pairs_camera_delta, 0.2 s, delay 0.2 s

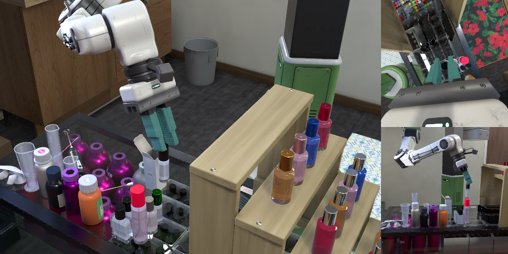R -48 28 870, 28 94 22, -73 35 -59, 20. Camera 711, 1 -84 -54

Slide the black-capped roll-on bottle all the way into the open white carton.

position x=-6 y=-26 z=+13 rotation rx=-0.3 ry=+14.9 rz=+10.7 grip=-4
